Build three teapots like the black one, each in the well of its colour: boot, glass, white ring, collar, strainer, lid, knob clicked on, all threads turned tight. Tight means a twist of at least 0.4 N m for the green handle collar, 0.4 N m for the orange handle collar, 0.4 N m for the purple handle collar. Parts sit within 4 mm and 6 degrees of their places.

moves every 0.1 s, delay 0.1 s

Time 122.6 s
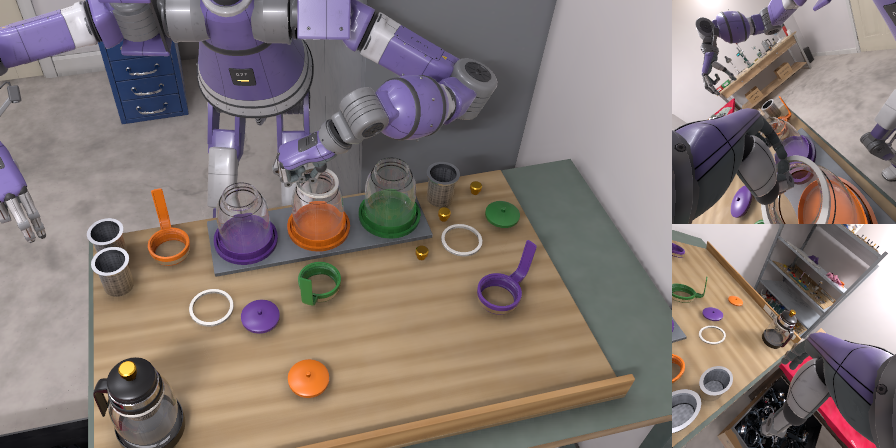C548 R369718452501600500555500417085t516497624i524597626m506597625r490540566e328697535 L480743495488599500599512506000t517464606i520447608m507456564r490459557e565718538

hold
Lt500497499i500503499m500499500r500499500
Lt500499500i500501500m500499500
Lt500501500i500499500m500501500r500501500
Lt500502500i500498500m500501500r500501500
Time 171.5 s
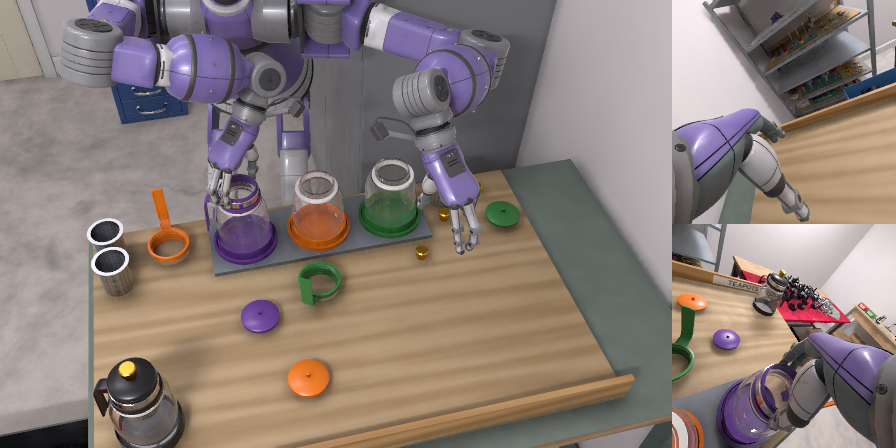C548 R453738488500600500438499421069t509505624i525588625m507590625r490544555e401666492 L544719448500600500445500584096t515510624i524398626m506396625r490460566e567696530

R500501500t500514500i499493500m500492500r500500501
Rt499513500m501493500
Rt500512500i500495500m501494500
Rt501511500
R500501500500498500500t501510500r500499500
R501501500500493500500i499496501m500495500
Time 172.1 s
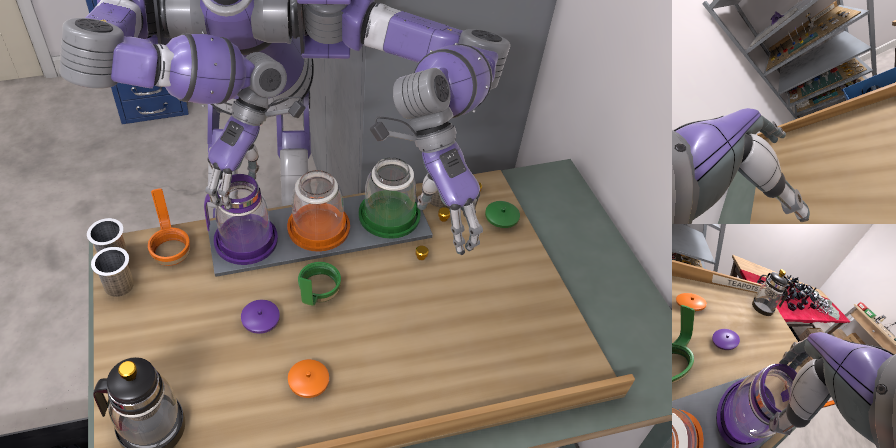C548 R453739488499600500438499422070t508504624i526588625m507590625r489544556e401666492 L544719448500600500445500584096t515510624i524398626m506396625r490460566e567695530

R501500499501487500500
R501500499501484500500t501509501
R501501499500484499500
R501501500500484499500i500495500
R500501500501485500500
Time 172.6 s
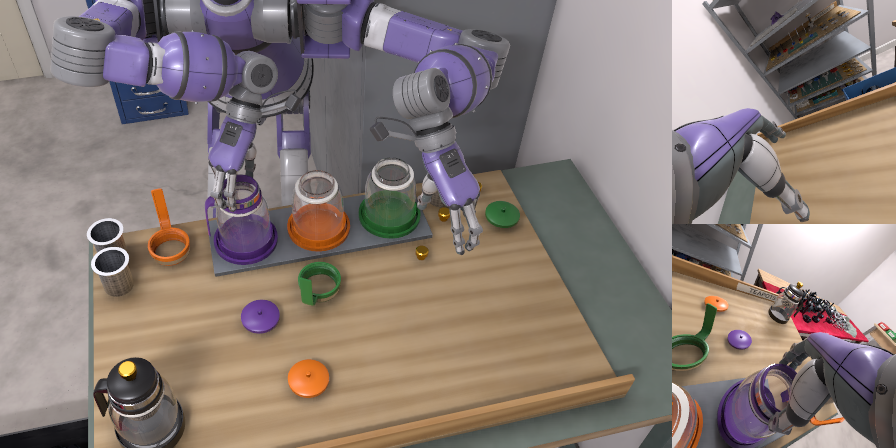C548 R454738487500600499457499410071t509504624i525589626m507591625r489543556e397665492 L544719448500600500445500584096t515510624i524398626m506396625r490460566e567696530

R500501500501491500500
R500501500500496500500i499496500
hold
hold
Rt500505500i500498500m500497500
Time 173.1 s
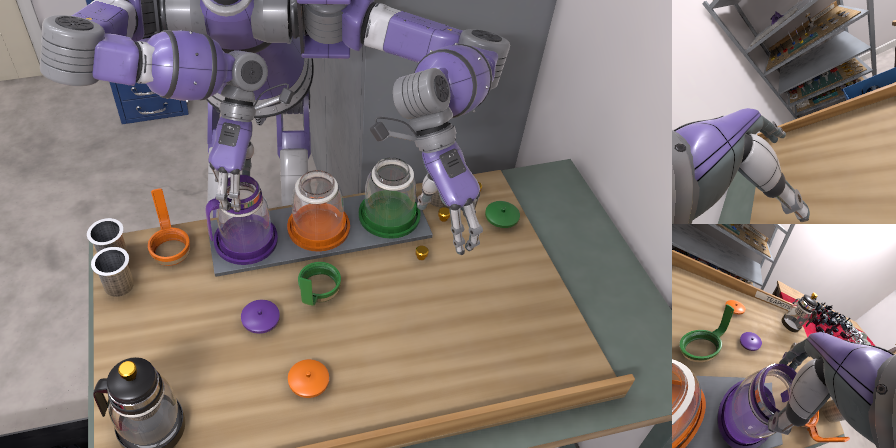C548 R454738487500600499471499404071t509504624i526589626m507591625r489543556e394665492 L544719448500600500445500584096t515510624i524398626m506396625r490460566e567696530

Rt501500500i501500500m500499500
Rt500499500i500501500m500501500
Rt500499500i500502500m500502500
Rt500498500i500502500m500503500
Rt500497500i500503500m500503500
Rt502494500i499507500m500506500r500499504
Rt504495500r500499505
Rt504497500i498504500m499503500r500499505
Rt503499500r501499505
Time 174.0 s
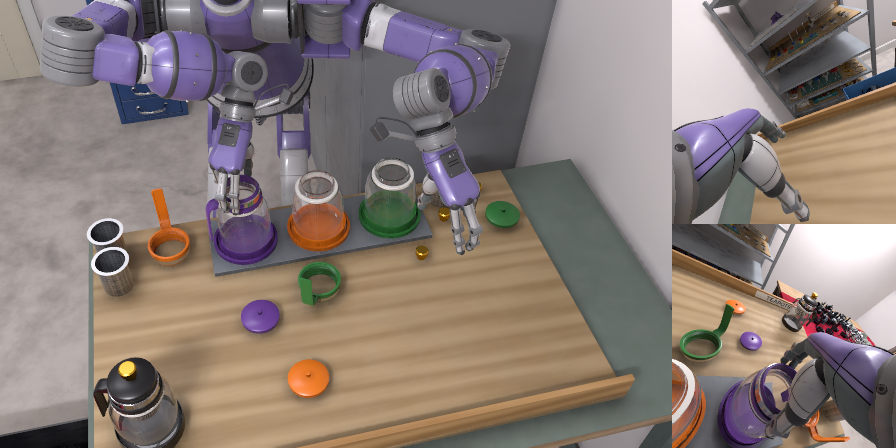C548 R454739487500600500471500404086t511496624i525597626m507598625r489542559e394665492 L544719448500600500445500584096t515510624i524398626m506396625r490460566e567696530

R500495500t502499500r501499505e499494502 L495500496
R500486500r500499504e497490504 L487500489
R499477496500498500500e490486506 L477501480
R497470488500493500500e480484509 L468501472
R494469480500488500500 L464500468
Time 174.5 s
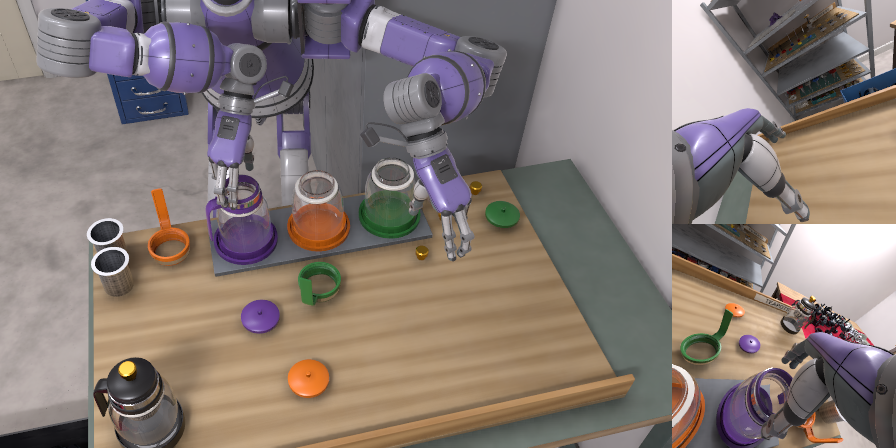C548 R454733487500600500472499404088t514495624i524598626m506598625r490540566e392661494 L539719443500600500445500584096t515510624i524398626m506396625r490460566e563697524

R493473473500485500500 L463501468500499500500e471499463
R493478472500485500500 L467500472
R494484477500489500500 L475500478
R497490486500494500500 L484500487
R499496494 L494500495
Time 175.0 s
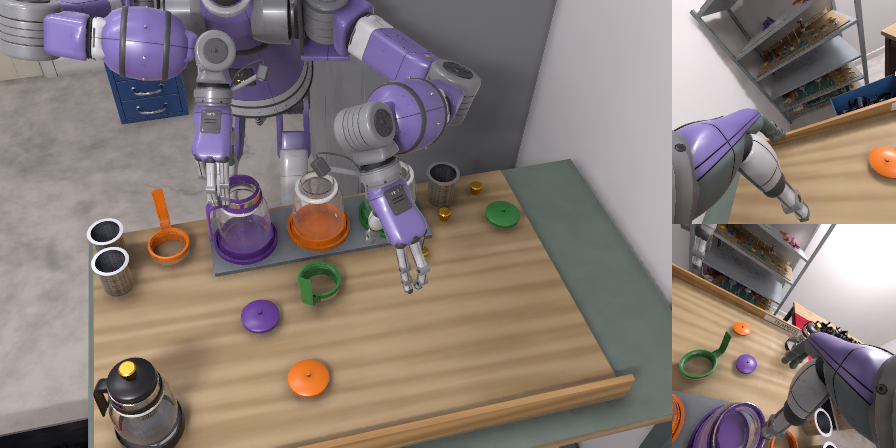C548 R450719474499600500495500400088t514495624i524598626m506598625r490540566e377658499 L521719427500600501444500583096t515510624i524398626m506396625r490460566e548697506

hold
hold
hold
B500499501
B499496505
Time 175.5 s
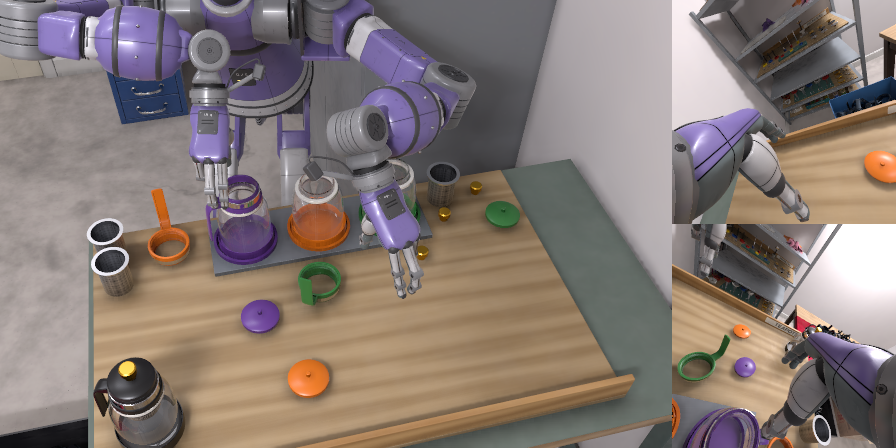C548 R450718472499600500497500400088t514495624i524598626m506598625r490540566e376658499 L519719426500600500444500583096t515510624i524398626m506396625r490460566e547697505

B499493510
B499489515
B499485519
B498481524
B497479528
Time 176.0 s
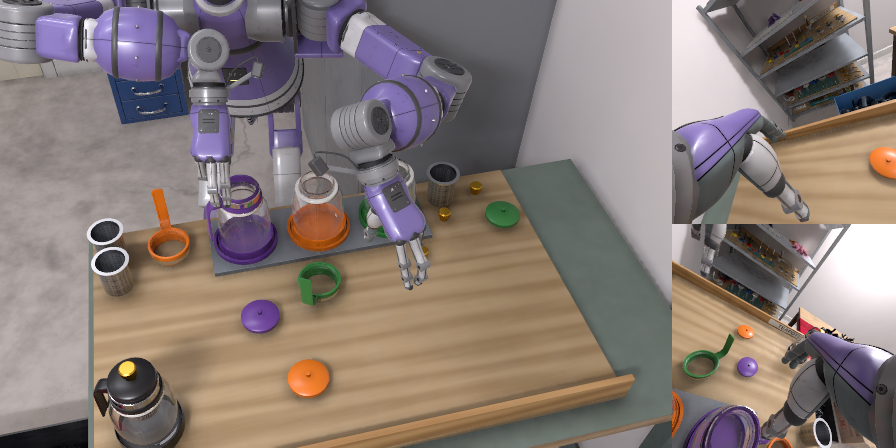C548 R450719473499600500502500400088t514495624i524598626m506598625r490540566e375658496 L522719431500600500440500580096t515510624i524398626m506396625r490460566e546697510

B497476533
B497473536
R500500500 B498469540
L498500499 B498467543
B497466545
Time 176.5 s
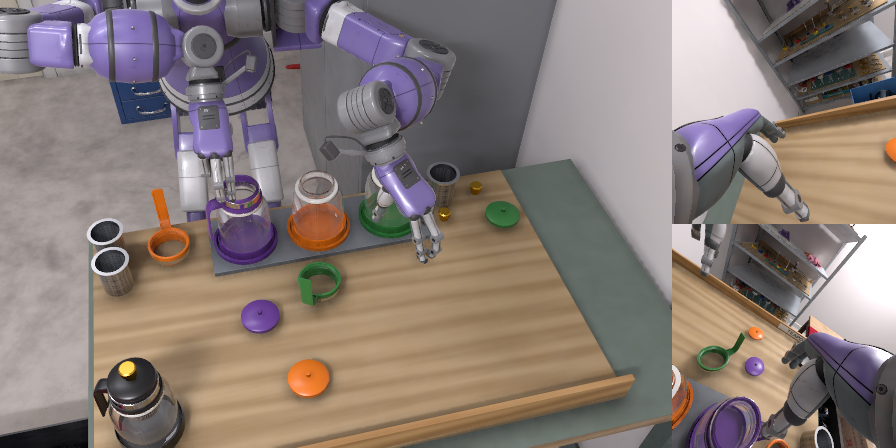C548 R450718476499600500516500401088t514495624i524598626m506598625r490540566e373658489 L527719444500600500430500571096t515510624i524398626m506396625r490460566e540697524

B496465547
B497463549
B497462551
B497462551
B497462551
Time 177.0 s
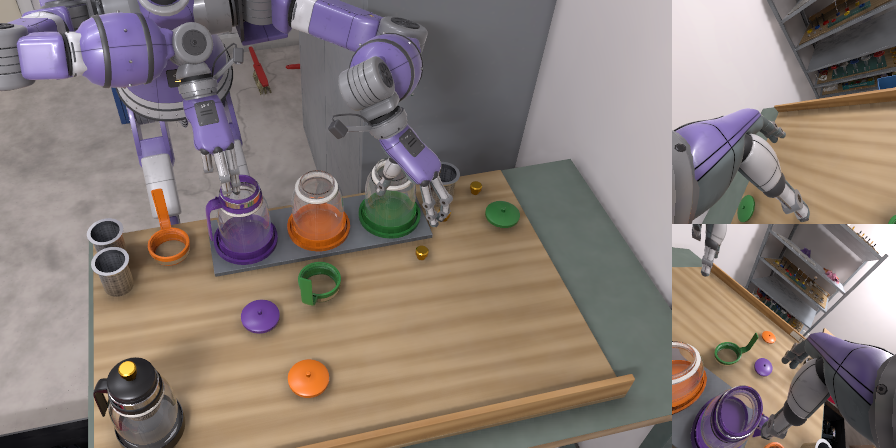C548 R450718480499600500534500406088t514495624i524598626m506598625r490540566e371658478 L531719462500600500418500557096t515510624i524398626m506396625r490460566e530697543

B497462550
B497463549
B497464548
B497465546
B497467543
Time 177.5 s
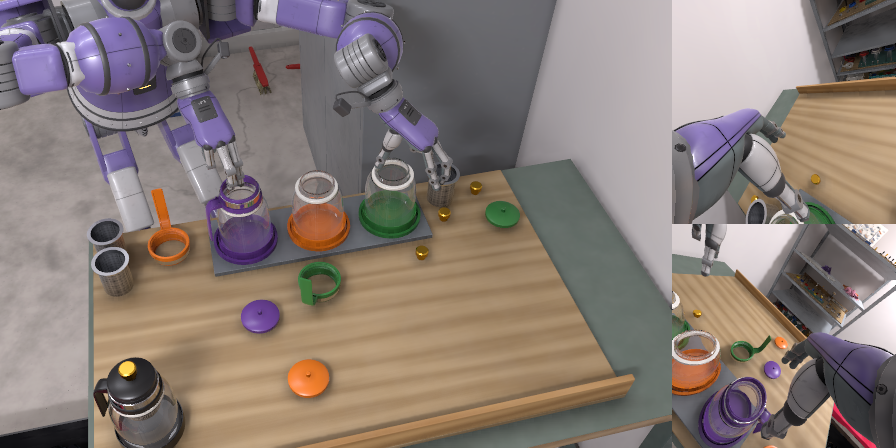C548 R449718483500600500551500414088t514495624i524598626m506598625r490540566e372658467 L532719481500600500408500540096t515510624i524398626m506396625r490460566e515697561

B497469541
B497472538
B497474535
B498477531
B498480527
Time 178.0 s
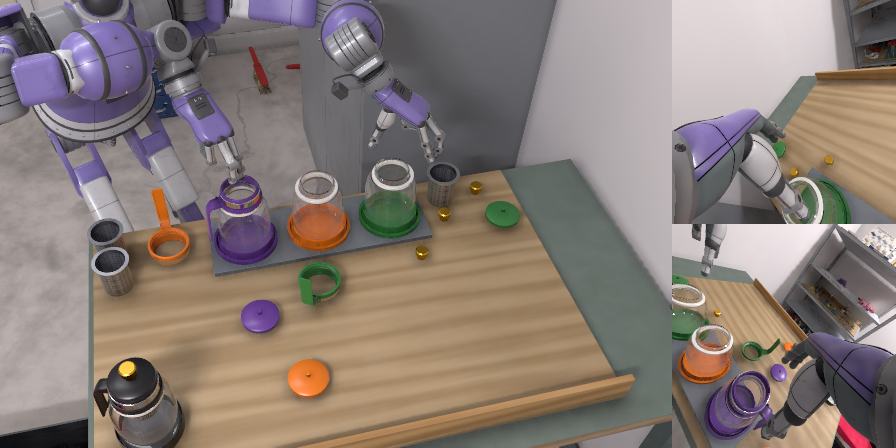C548 R447718486500600499563500422088t514495624i524598626m506598625r490540566e374658458 L530719496500600500404500527096t515510624i524398626m506396625r490460566e501697573

B498484522
B499487517
B499491512
B499495507
hold
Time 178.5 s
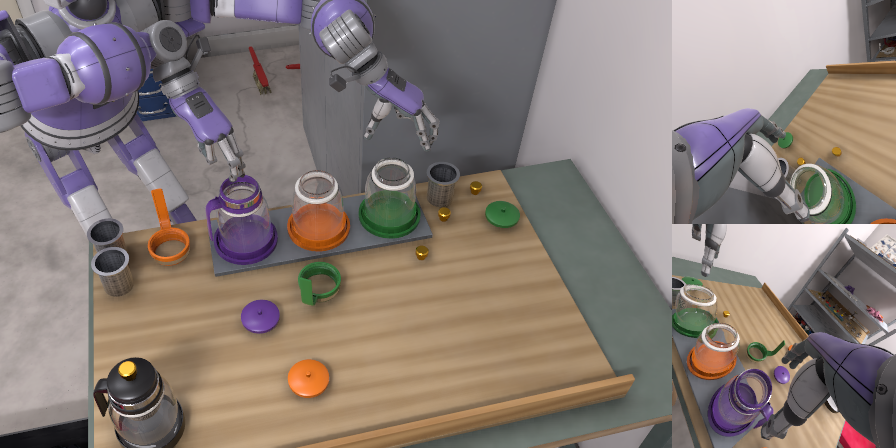C548 R447718487500600500568500427088t514495624i524598626m506598625r490540566e376658453 L529719502500600500402500520096t515510624i524398626m506396625r490460566e493697578

hold
hold
hold
hold
hold
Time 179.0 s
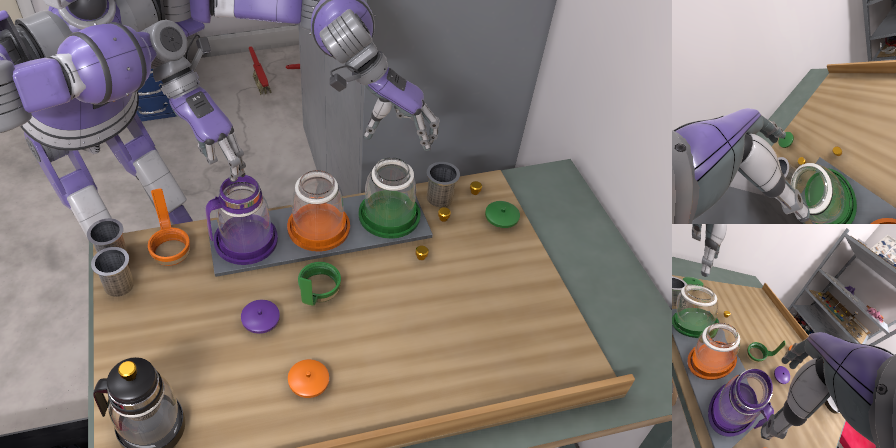C548 R447718487500600500568500427088t514495624i524598626m506598625r490540566e376658453 L529719503500600500402500520096t515510624i524398626m506396625r490460566e493697578

hold
R490504498500490500500t501497500i500504500m500504500
R479508496500480500500t501496500i500505500m500505500
R475510495500474500500
R477509496500472500500
R478509496500471500500e454516485
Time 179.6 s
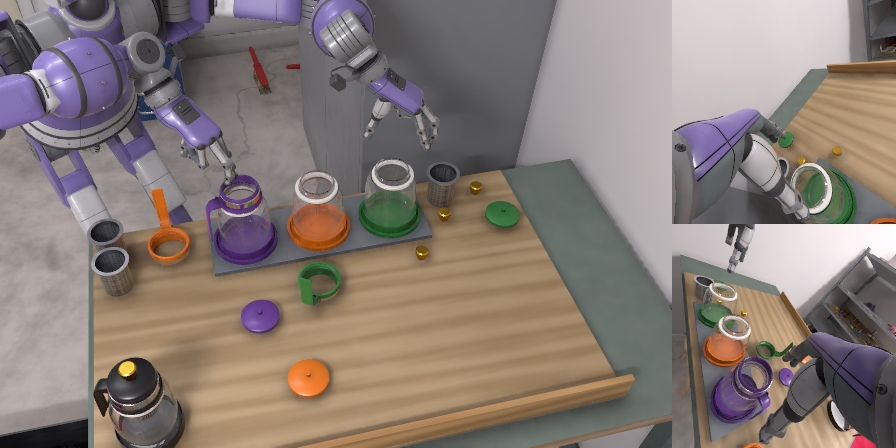C548 R441721486500600499581500442096t515491624i524603625m506603625r490540566e364663447 L529719503500600500402500520096t515510624i524398626m506396625r490460566e493697578

R479509496501471500500
R480508496501471500500
R480509496500472500500
R481510497500472500500
R482512497500471501500
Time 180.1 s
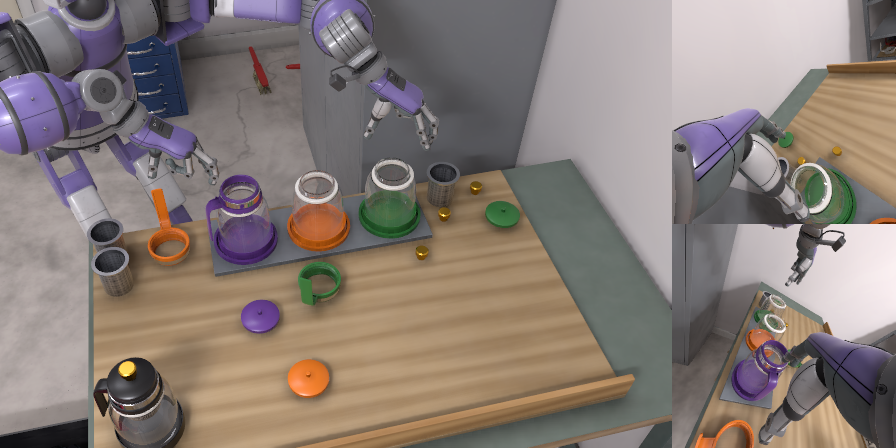C548 R428726484501600500600499498096t515491624i524601626m506603625r490540566e341673441 L529719503500600500402500520096t515510624i524398626m506396625r490460566e493697578

R482515496500471501500
R483518496500472500500e483513501
R483524497500471500500
R485530497500472500500
R489531498500479500500
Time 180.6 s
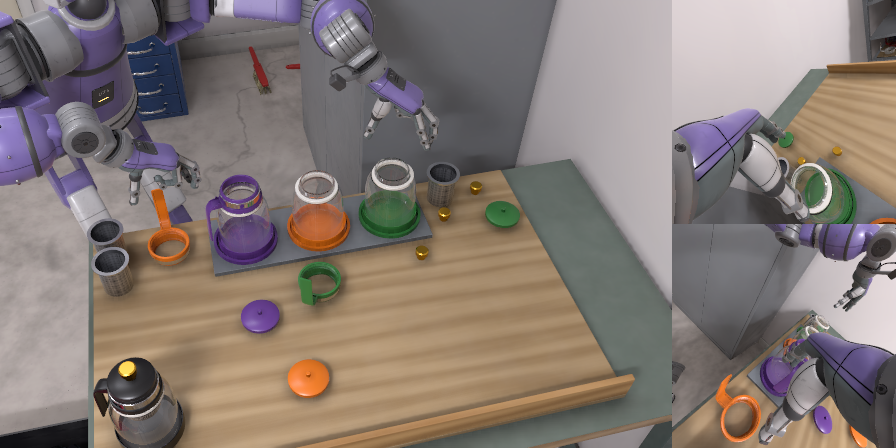C548 R418735482500600500587500550096t515491624i524601626m506603625r490540566e330682441 L529719503500600500402500520096t515510624i524398626m506396625r490460566e493697578

R494527498499486500500
R498515499499493500500
R500505500
hold
hold
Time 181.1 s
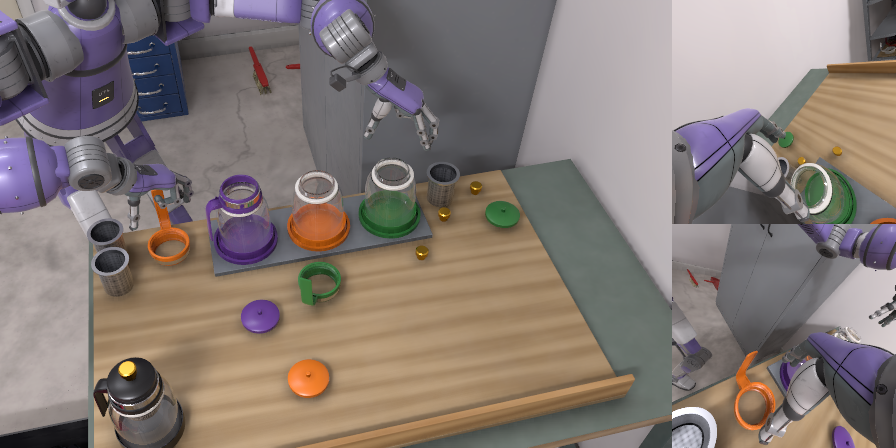C548 R415746482500600500573500568096t515491624i524601626m506603625r490540566e330688441 L529719503500600500402500520096t515510624i524398626m506396625r490460566e493697578

R500510500
R500522500
R500534500e505511499
R499539500500499500500e506513499
R499537500e505514499
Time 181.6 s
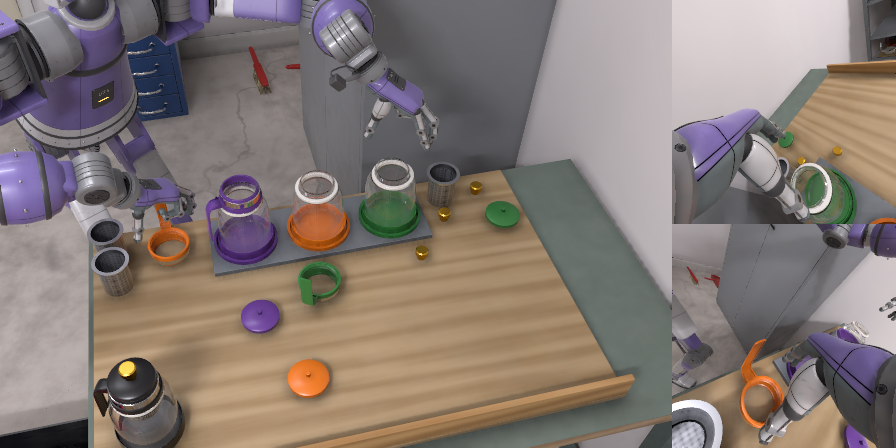C548 R415757482500600500573500568096t515491624i524601626m506603625r490540566e331691440 L529719503500600500402500520096t515510624i524398626m506396625r490460566e493697578

R500533500
R500524501
R500516500
R500508500
hold
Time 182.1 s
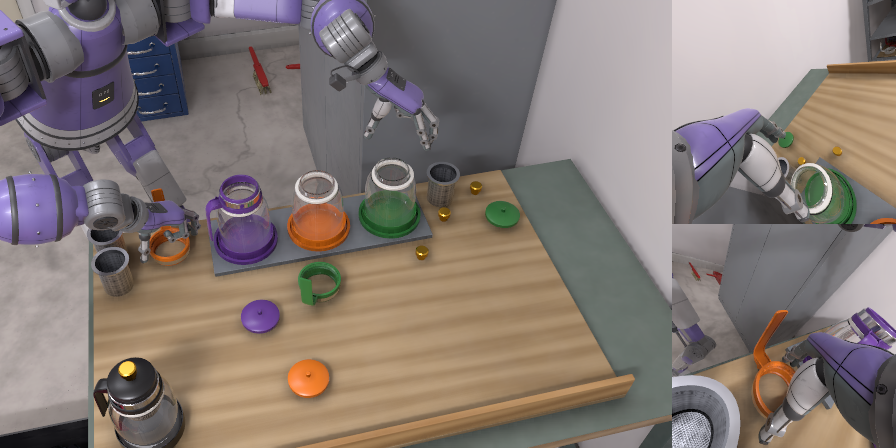C548 R415771482500600500572500569096t515491624i524601626m506603625r490540566e334698440 L529719503500600500402500520096t515510624i524398626m506396625r490460566e493697578

hold
Rt500504501i500500499m500498500 Li500499500
Rt500506501i500498500m500495500
Rt500505500i500499499
Rt499503500m500495500
Rt499503499i500503498m500495500
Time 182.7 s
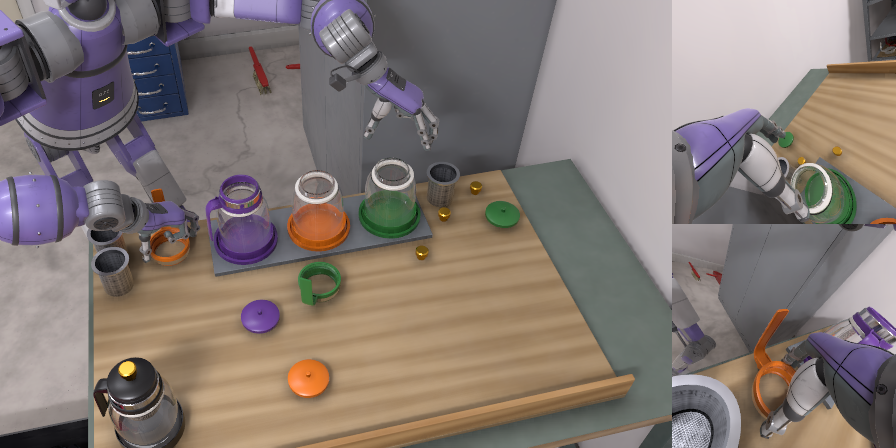C548 R415771482500600500572500569086t516497625i523596627m506599625r490540566e334698440 L529719503500600500402500520096t515510624i524397625m506396625r490460566e493697578

Rt500504500i500508498m500495500
Rt500504500m500495500
Rt500505500m500495500
Rt500506501i500499500m500498500
Rt500517501i500493502m500492500r500500498
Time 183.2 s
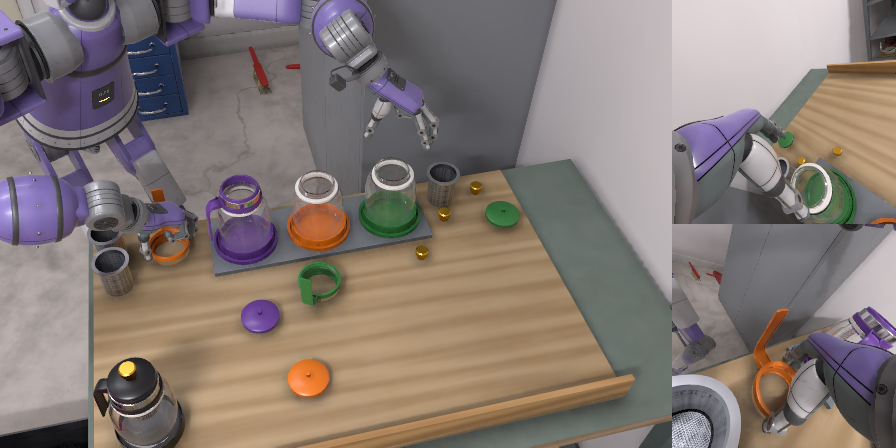C548 R415771482500600500572500569083t515500624i523602625m506594625r490540566e334698440 L529719503500600500402500520096t515510624i524397625m506396625r490460566e493697578

Rt501528499i500488503m500487499r500500497
Rt501529498i500490502m500484498
R500498500m500482498r500500497 L498499499500500501500
R500489500501501500500r500500497 L490497495497499505500
R500477499502503501500 L481494491494499510500
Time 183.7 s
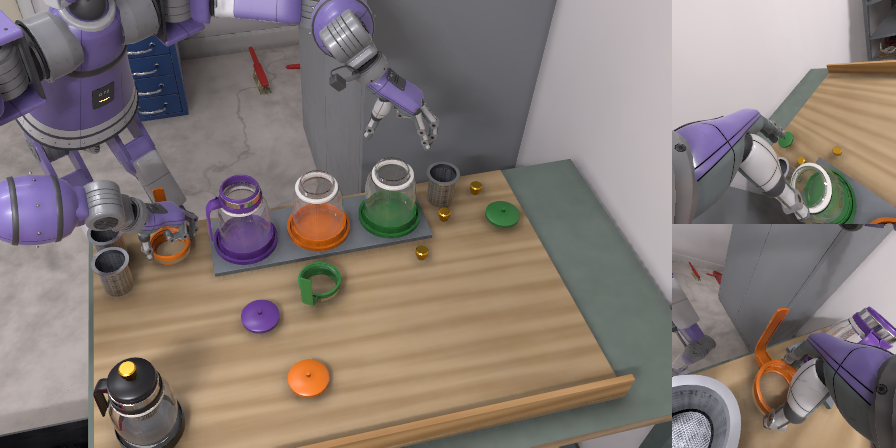C548 R415771482500600500572500569076t516504625i523596627m506594625r490540562e334698440 L528719503500600500402500520096t515510624i524397625m506396625r490460566e493697578

R502463496504506503500r500501497 L472491487490498516500
R505454493507510504500e495482501 L467490484487497521500
R509450488510515505500e495480501 L466490484485497523500
R511451484513518505500t500527497r500501498e493483501 L467491485485497524500
R512454482516521504500e493488502 L469492486485497524500e499511502
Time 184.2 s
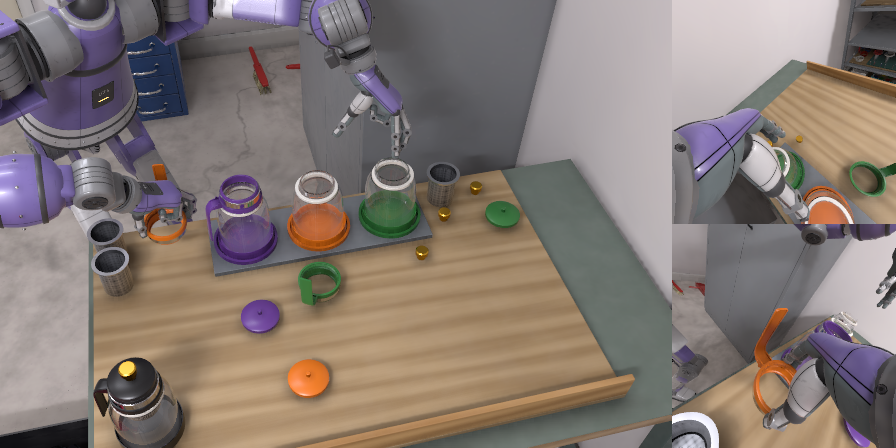C548 R417750479495599511583498556076t516504625i524596627m506594625r490541558e331690441 L512714495470593480405473519096t515510624i524397625m506396625r490460566e492698575

R512457481517522504500 L471492486484497523500
R512459480518523503500t499527498r500501499 L471492486483497523500
R512464481518522501500 L472496487484497522500
R512464480517523499500 L472495487484497522500
R511464480517524498500 L471495487483497523500
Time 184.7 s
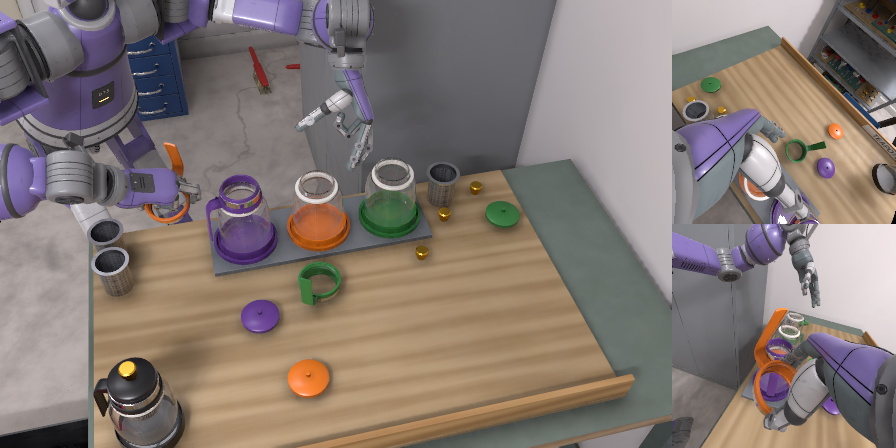C548 R424727470501590543598491517076t515504625i524596627m506594625r490543556e326686442 L494709486437562453423442527096t515510624i524397625m506396625r490460566e491707577

R510464482517523496500e486495503 L471494487483498522500
R510464482517522494500e486494505 L470495487483498522500
R510462481517523493500 L468495485482497522500
R510461481516523492500t502528498i499492501 L467495484482497522500
R511460481514522491500 L466495484482497522500
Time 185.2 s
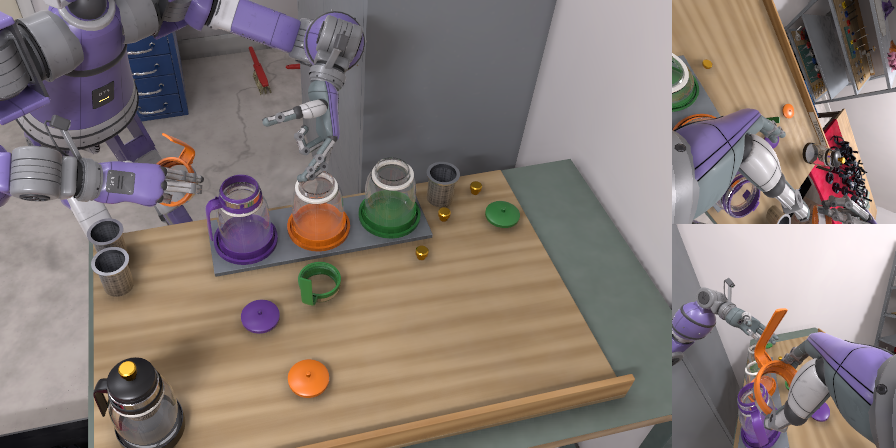C548 R431706460531571563594486469076t514504625i524596627m506594625r490543556e319683444 L477704478423514437450426545096t515510624i524397625m506396625r490460566e487722580

R511461482512520490500 L465494483482497521500
R510465485510516492500 L462493481481497521500e476536492
R507474490507511494500e499489502 L462491480482497519500e474534487
R504486494503506497500 L469491481486498515500
L478491485490498511500
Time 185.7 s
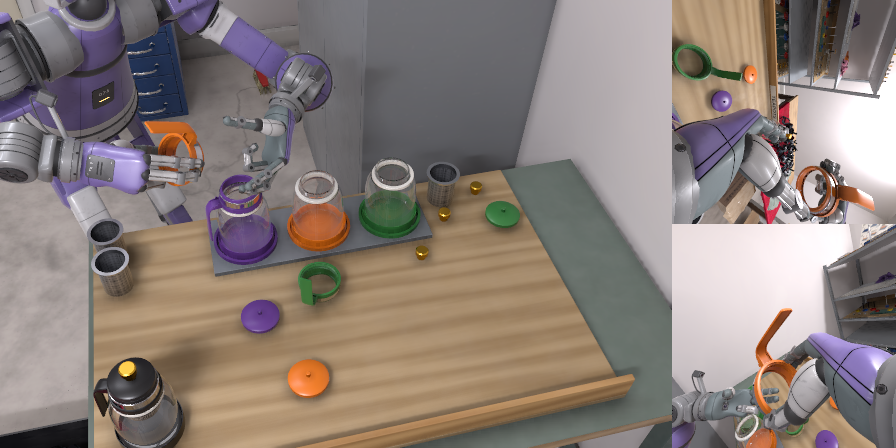C548 R437686451561551561576483438076t515504625i523595627m506594625r490543556e316679446 L458699468432463437475431568096t515510624i524397625m506396625r490460566e475742577

L488495492495499506500
hold
hold
hold
L493493493501500499500
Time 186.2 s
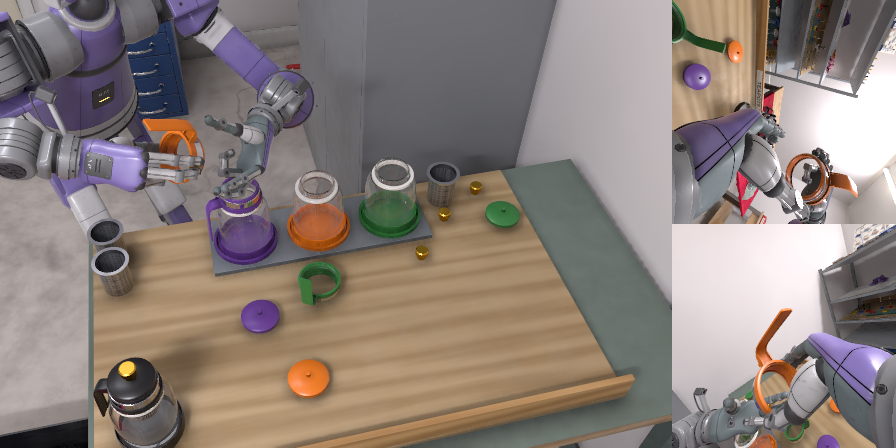C548 R438685451563550560575482436076t515504625i523595627m506594625r490543556e316678446 L452695464437450440481435574096t515510624i524397625m506396625r490460566e469747572

R500500500 L486486486502500498500
L482484483502500497500
L483486484
L486489487
L490493491
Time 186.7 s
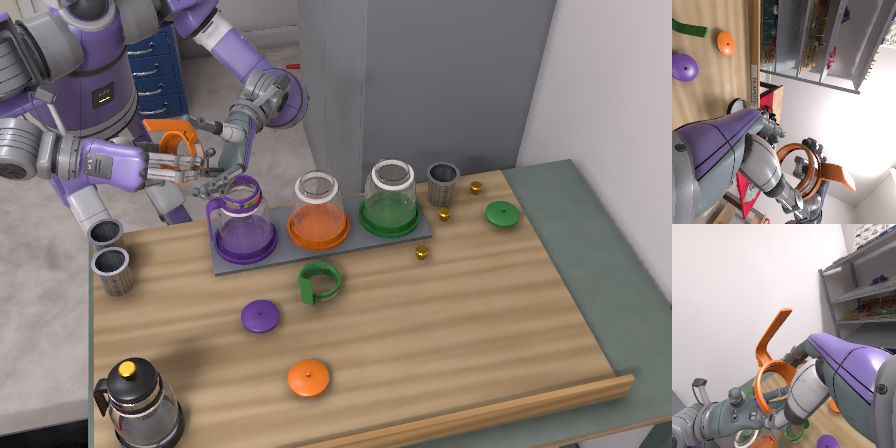C548 R438685451563550560575482436076t515504625i523595627m506594625r490543556e316678446 L444689456436453439479435573096t515510624i524397625m506396625r490460566e470743563

L495496496
hold
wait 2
Lt500493501i500505500m500505500
hold
Li500504500m500505500
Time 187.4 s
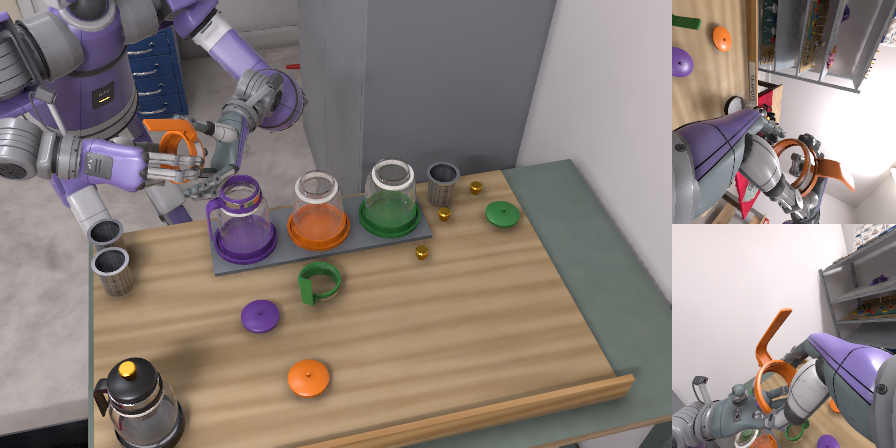C548 R438685451563550560575482436076t515504625i523595627m506594625r490543556e316678446 L442687455436453439479434573095t515508624i524399626m506398625r490460566e469742559

Lt500496500i500504500m500505500
Li500505500m500505500
Lt500497500i500504500m500505500
Lt500497500i500504500m500505500
Lt500497500i500505500m500505500
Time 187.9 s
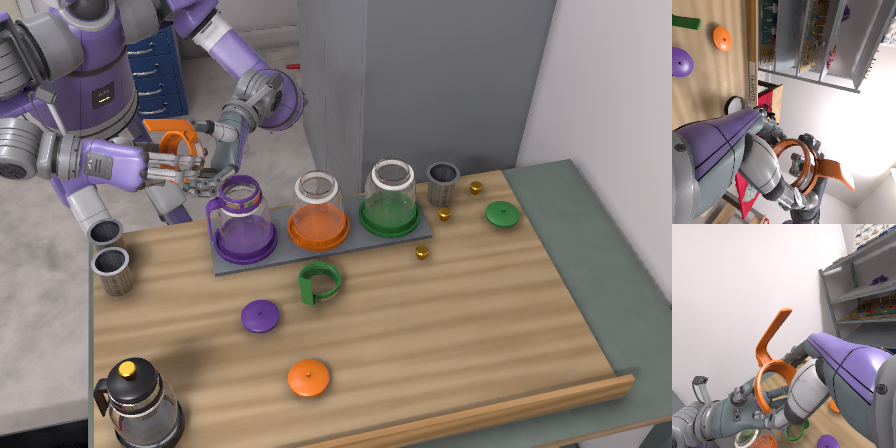C548 R438685451563550560575482436076t515504625i523595627m506594625r490543556e316678446 L442687455436453439479434573078t515500625i524407625m506406625r490460566e469742559

Lt500497500m500505500
Rt500528498i500494501 Lt500497500i500499500m501500500
Lt500491500i500505500m500505499
Lt501468498i499516500m500516498r500499498
Lt503449489i498528498m499526495r500500497
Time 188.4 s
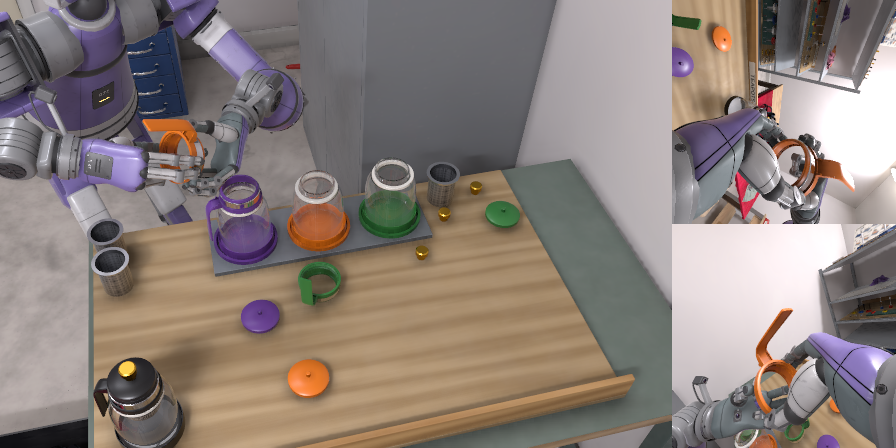C548 R438685451563550560575482436076t515504625i523595627m506594625r490543556e316678446 L442687455436453439479434573071t516496625i524410625m506410625r490460566e469742559

Lt504444485i498530497m500528494r500500497
Lt505444483i498531495m500529493r500500497
Lr500500497
Lr500500497
Lr500499497
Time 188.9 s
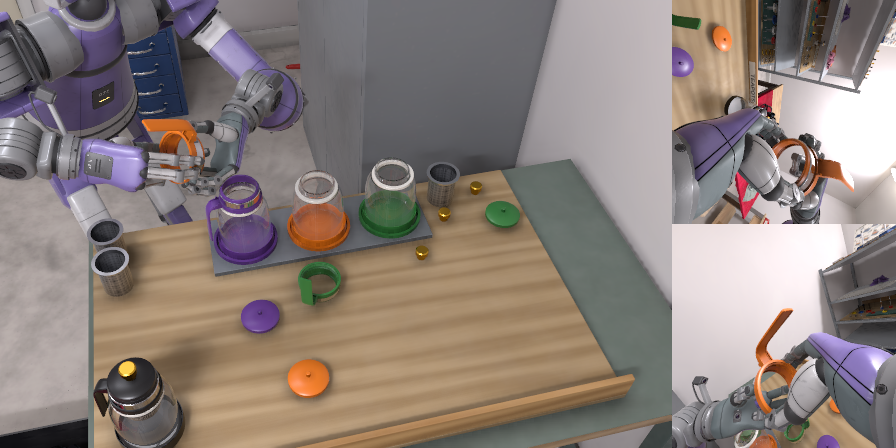C548 R438685451563550560575482436076t515504625i523595627m506594625r490543556e316678446 L442687455436453439479434573068t515494625i525411625m506411625r490460560e469742559

hold
Rt500514500i500497501m500491500
Rt500499500i500499500m500499500 Lr500499498
Ri500501500m500501500
Rt500499500m500501500
Rt500499500i500502499m500502500
Rt500498500i500502499m500503500
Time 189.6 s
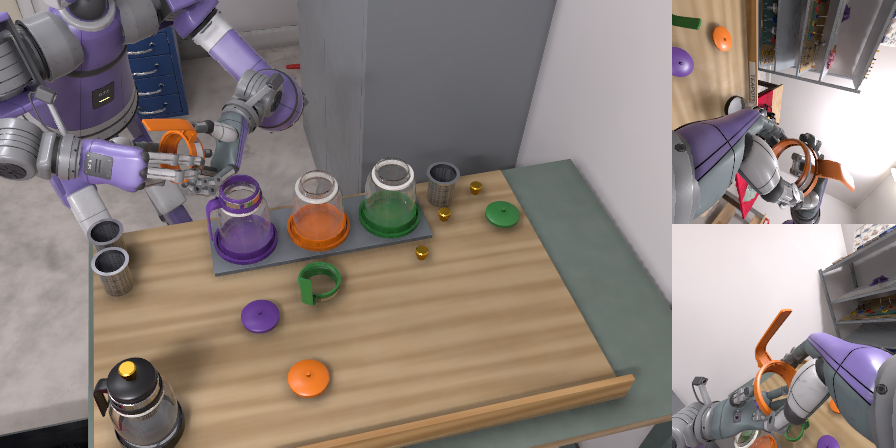C548 R438685451563550560575482436081t515501625i523597627m506596625r490543556e316678446 L442687455436453439479434573068t515495625i525412625m506411625r490458556e469742559

Rt500490500i500505499m500508500r500499504
Rt500490499i500508498m500506500r500499505
Ri500510497m500504500r500499505
Ri500506498r500499505
R496497496i500501500r500499504 L504503503
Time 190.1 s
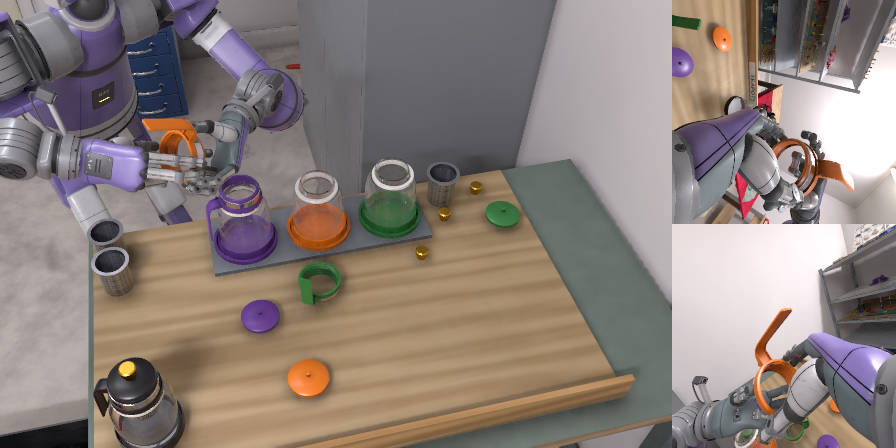C548 R438685451562550560575482436096t515491624i524606624m507604626r490542562e316678446 L442687455436453439479434573068t515495625i525412625m506411625r490458556e469742559

R489492490r500499503 L511508510
R481485482r500499502 L518513517502501498500
R474478475i500499500 L525516523506502494500
R468483473497499503500i500498501 L528516525510503488500t507444483i496531495r500499499
R465497476491495509500 L527513523514505483500
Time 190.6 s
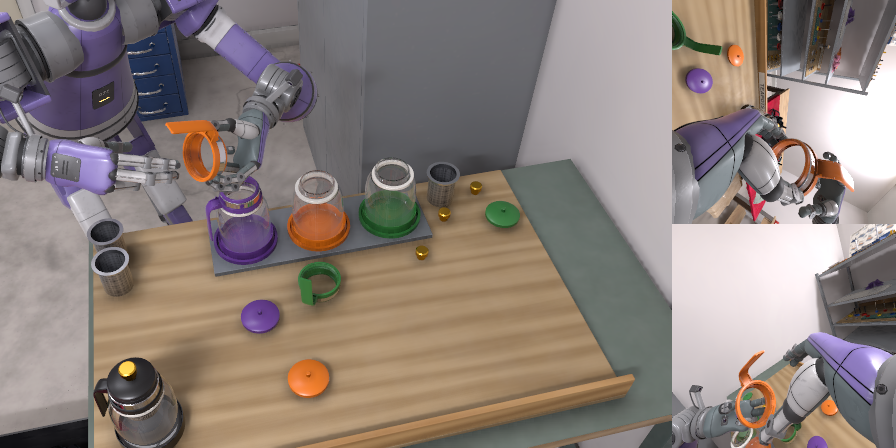C548 R428677442562551559575482436096t515490624i523604625m507604626r490540566e312680447 L451694463432462438476431569068t515495625i525412625m506411625r490458556e473742569

R466513483485492514500 L524510520517505480500
R469528490481491517500e495498503 L523509518518505478500
R472536495479490517500e493499504 L522508517518506478500
R474538498479489517500e493500504 L520507515517506478500
R475538499478489516500 L518507514516505477500
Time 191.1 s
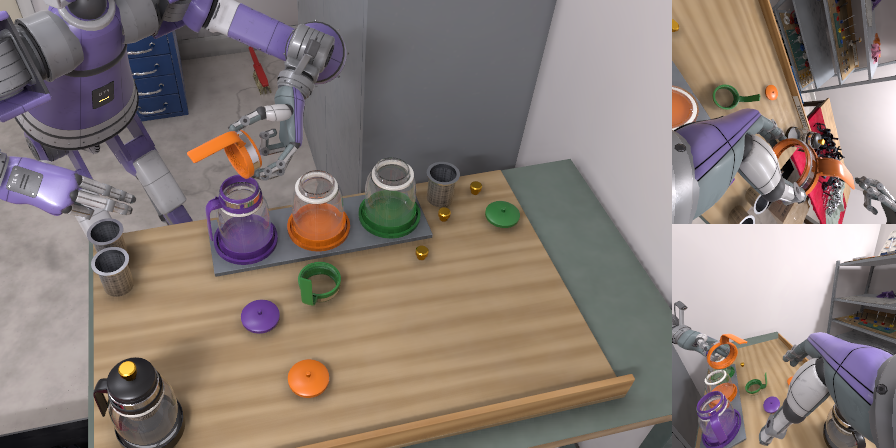C548 R411689435539579548587486452096t515490624i523603625m507604626r490540566e307681450 L463701473420506440456426551068t518495625i523411625m505412625r490457555e485724576

R474538499477490516500 L518507514516505476500
R473539499477490515500 L518507514515505477500t503444483
R473540499478490513500 L517507513515505476500
R475536499481492510500 L516508513515506476500
R480528499487494506500 L515508512514506476500
